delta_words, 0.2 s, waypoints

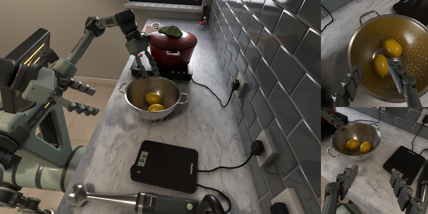R -197 358 401, 66 67 33, 34 12 -93, 71. L -25 433 663, 43 84 -33, -54 -5 -84, 56. Camera 599, 2 69 73, 100 -3 0

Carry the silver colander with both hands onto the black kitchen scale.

R right 29 down 16 away 23 tipaway 2 cw 11 tipleft 7 close 11 L right 8 up 2 away 13 tipnear 4 ccw 4 tipright 2 close 4
